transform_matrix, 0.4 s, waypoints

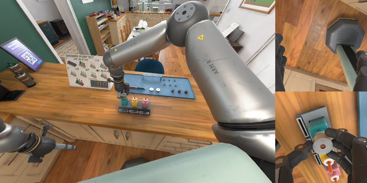R 561 -7 1086, 6 -6 -100, 84 -53 9, 31, tips 0 -22 145, 23 15 145, 0 26 147, -23 16 145. L 299 361 1039, 0 0 -100, 0 -100 0, 126, tips 0 76 145, 23 -74 147, 0 -74 147, -23 -74 147. Base. Camera 132 -15 1589, 65 -15 -75, -22 -98 0
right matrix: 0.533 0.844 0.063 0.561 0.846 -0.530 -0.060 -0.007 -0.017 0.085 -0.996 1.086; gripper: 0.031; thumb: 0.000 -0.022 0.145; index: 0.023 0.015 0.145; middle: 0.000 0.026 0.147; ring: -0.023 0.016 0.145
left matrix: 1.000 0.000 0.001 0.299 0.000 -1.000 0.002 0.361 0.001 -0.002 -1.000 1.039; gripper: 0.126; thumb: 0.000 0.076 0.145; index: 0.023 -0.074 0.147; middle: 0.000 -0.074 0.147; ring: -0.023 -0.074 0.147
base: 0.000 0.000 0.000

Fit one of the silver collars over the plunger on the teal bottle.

right matrix: 0.533 0.844 0.063 0.561 0.846 -0.529 -0.060 -0.007 -0.018 0.085 -0.996 1.078; gripper: 0.015; thumb: 0.000 -0.015 0.142; middle: 0.000 0.012 0.143; ring: -0.023 0.015 0.145
left matrix: 1.000 0.000 0.001 0.299 0.000 -1.000 0.002 0.362 0.001 -0.002 -1.000 1.038
